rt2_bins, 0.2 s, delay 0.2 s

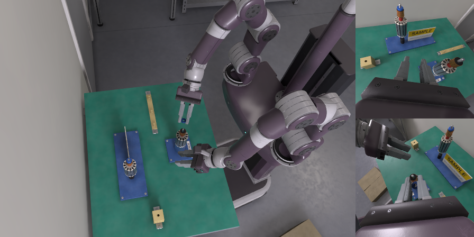R 368 -71 215, 42 58 -69, 82 -58 1, 19. L 432 54 167, 59 -50 -64, -64 -76 0, 30. Base. Camera 696 417 1225, -26 -43 -86, -91 40 8

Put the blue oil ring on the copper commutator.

0 129 130 129 129 128 128 255 128 128 128 128 128 128 175 128 128 128
